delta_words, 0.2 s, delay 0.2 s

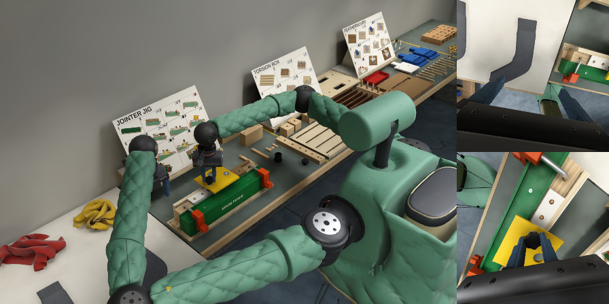R -107 1115 1404, 1 100 0, -100 1 4, 28. L -278 991 1137, 0 100 0, 72 0 70, 110. Base. Camera 1264, -2 58 82, 100 3 0

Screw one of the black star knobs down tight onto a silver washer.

R right 1 away 1 tipaway 1 cw 51 close 14 L right 0 tipaway 0 B500500500
